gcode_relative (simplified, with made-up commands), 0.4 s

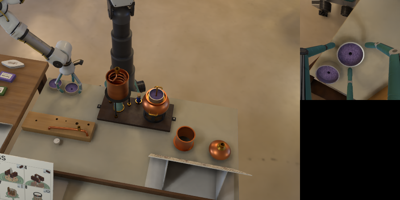R 158 -345 24, 0 0 -100, 95 -31 0, 95, tips 0 -54 200, 47 27 200, -47 27 199. Base. Camera 1334 -332 1365, -57 23 -79, 31 95 6

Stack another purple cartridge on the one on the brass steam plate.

G91 G1 X0.0 Y0.0 Z0.0 A0.0 B0.0 C0.0 S83.5
M100 (thumb) 0.0 6.0 0.0
M100 (index) -3.4 -2.0 -0.1
M100 (middle) 6.3 -3.8 0.0
